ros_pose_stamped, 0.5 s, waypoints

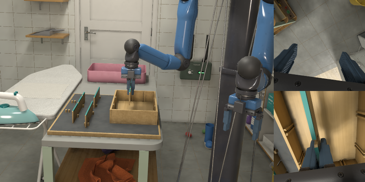R 389 -295 123, 3 2 -100, -66 75 0, 9. L 493 324 148, 0 0 -100, 0 100 0, 94. Base. Camera 1490 741 585, -71 -64 -29, -68 73 4
right_pose: {position: {x: 0.3892, y: -0.2949, z: 0.1228}, orientation: {x: -0.355, y: 0.935, z: 0.007, w: 0.017}}
right_gripper: {position: 0.0087}
left_pose: {position: {x: 0.4931, y: 0.3244, z: 0.1483}, orientation: {x: 0.000, y: -1.000, z: 0.000, w: 0.000}}
left_gripper: {position: 0.0940}
base: {forward: 0.0000, left: 0.0000, turn_left: 0.000}

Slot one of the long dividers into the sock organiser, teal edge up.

right_pose: {position: {x: 0.3893, y: -0.2936, z: 0.1140}, orientation: {x: -0.354, y: 0.935, z: 0.008, w: 0.017}}
right_gripper: {position: 0.0003}
left_pose: {position: {x: 0.4933, y: 0.3243, z: 0.1482}, orientation: {x: 0.000, y: -1.000, z: -0.001, w: 0.000}}
base: {forward: -0.0002, left: -0.0002, turn_left: -0.001}
